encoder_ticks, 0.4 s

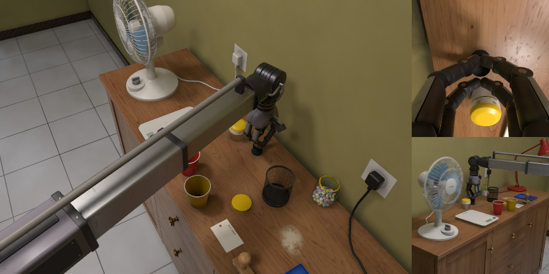R joints 73 223 226 0 -90 -168, 315 -891 58, 0 0 -100, -8 100 0, 0, tips 19 -6 147, 18 6 147, -18 6 146, -18 -6 146. Torso joints 774. Camera -251 -362 868, 59 -35 -73, -50 -87 0
2883,223,226,2048,1025,138,0,19,-6,147,18,6,147,-18,6,146,-18,-6,146,774

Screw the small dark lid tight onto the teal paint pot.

2883,223,226,2047,1026,139,0,19,7,139,18,-13,135,-18,-13,135,-18,12,136,766
